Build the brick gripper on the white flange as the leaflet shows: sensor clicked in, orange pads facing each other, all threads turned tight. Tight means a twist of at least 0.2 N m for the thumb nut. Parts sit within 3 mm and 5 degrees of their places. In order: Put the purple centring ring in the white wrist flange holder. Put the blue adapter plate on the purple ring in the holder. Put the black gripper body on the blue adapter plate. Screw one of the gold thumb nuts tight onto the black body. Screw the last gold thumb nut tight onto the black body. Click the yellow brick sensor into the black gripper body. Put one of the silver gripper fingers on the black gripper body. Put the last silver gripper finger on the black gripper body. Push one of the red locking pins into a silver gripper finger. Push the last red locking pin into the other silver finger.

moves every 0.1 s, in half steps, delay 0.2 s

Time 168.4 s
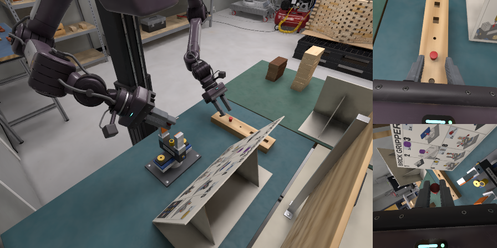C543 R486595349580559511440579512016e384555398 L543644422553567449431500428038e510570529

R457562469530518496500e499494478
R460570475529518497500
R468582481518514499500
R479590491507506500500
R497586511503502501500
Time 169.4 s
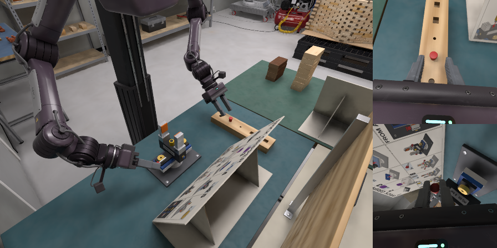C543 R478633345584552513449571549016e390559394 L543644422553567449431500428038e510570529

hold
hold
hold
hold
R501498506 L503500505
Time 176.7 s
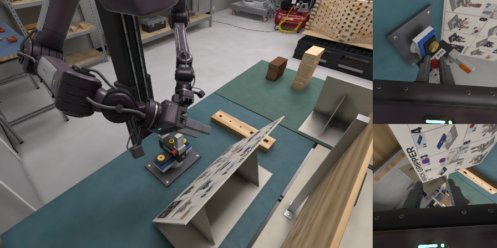C543 R509591339584552512449570550045e397560382 L491634388494553415546426450016e485574518

L499498503498500501500
hold
hold
L494500497
L489500493
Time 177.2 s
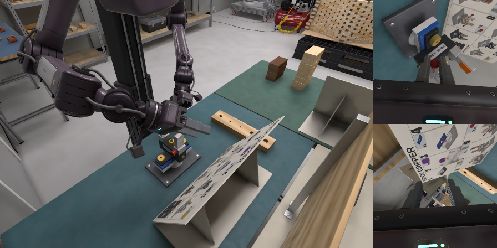C543 R509591339584552512449570550045e397560382 L489634386491552415551429451016e484574517

L489498493
L493498495
L496498498
L497498499
L497498499
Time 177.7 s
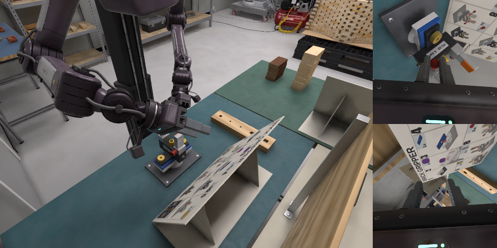C543 R508591339584552513449570550045e397560382 L487634384491552415551429451016e484574516

hold
hold
hold
hold
L491498496
L483500487
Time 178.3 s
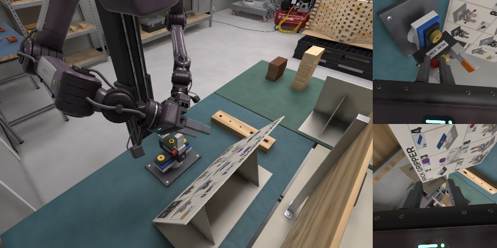C543 R509591339584552513449570550045e397560382 L486634384491552415551429451016e483574515

L481498483
L482498485
L487498489
L491500496
L496500500
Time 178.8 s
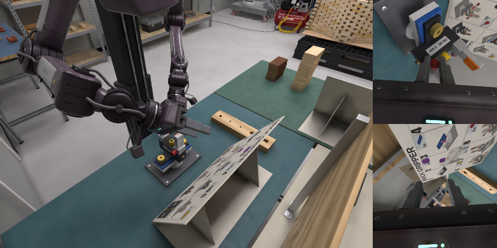C543 R508591339584552513449570550045e397560382 L482634380491552415551429451016e482574511

hold
hold
hold
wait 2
L498498501500500500519
hold
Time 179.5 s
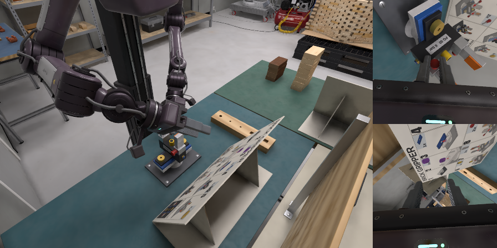C543 R509591339584552513449570550045e397560382 L482634379491552415551429451016e482574511

hold
hold
hold
hold
L502492515
L505478536
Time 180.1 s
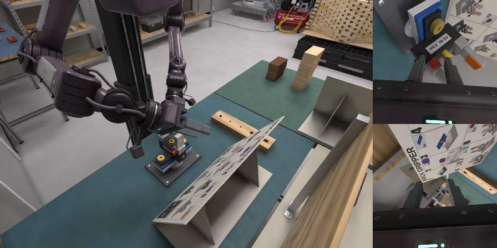C543 R508591339584552513449570550045e397560382 L482634379491553415551429451035e481574511

L506468559500500500510
L505460573
L503466581
L500480583
L496500576e498474564
